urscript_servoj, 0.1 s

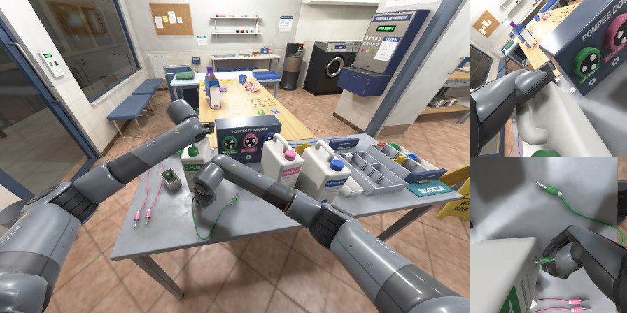R joints 54 14 -53 82 -137 77 13, 543 173 935, 58 66 -47, -26 -40 -88, 1, tips 13 34 123, 25 59 125, 6 45 63, -14 43 56. L joints 55 48 -44 95 43 -79 53, 695 179 1057, 0 0 -100, -100 -7 0, 0, tips 58 -90 67, 28 -91 124, 6 -91 124, -17 -91 120. Torso joints 694. Base. Camera 137 4 1459, 77 3 -64, 4 -100 0
servoj([0.9482, 0.2381, -0.9232, 1.4251, -2.3873, 1.3383, 0.2301]) # right
rq_move(251) # right
set_thumb([0.013, 0.034, 0.123]) # right
set_index([0.025, 0.059, 0.125]) # right
set_middle([0.006, 0.045, 0.063]) # right
set_ring([-0.014, 0.043, 0.056]) # right
servoj([0.9567, 0.8368, -0.7700, 1.6598, 0.7435, -1.3849, 0.9169]) # left
rq_move(255) # left
set_thumb([0.058, -0.090, 0.067]) # left
set_index([0.028, -0.091, 0.124]) # left
set_middle([0.006, -0.091, 0.124]) # left
set_ring([-0.017, -0.091, 0.120]) # left
set_torso([0.694])
set_base([0.000, 0.000, 0.0000])

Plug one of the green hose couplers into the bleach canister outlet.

servoj([0.9482, 0.2390, -0.9237, 1.4300, -2.3895, 1.3406, 0.2338]) # right
rq_move(248) # right
set_thumb([0.014, 0.033, 0.123]) # right
set_index([0.025, 0.061, 0.125]) # right
servoj([0.9442, 0.8431, -0.7692, 1.6803, 0.7375, -1.3877, 0.9291]) # left
set_thumb([0.058, -0.090, 0.068]) # left
set_index([0.027, -0.082, 0.125]) # left
set_middle([0.006, -0.083, 0.124]) # left
set_ring([-0.017, -0.090, 0.120]) # left
set_base([0.000, 0.000, -0.0002])
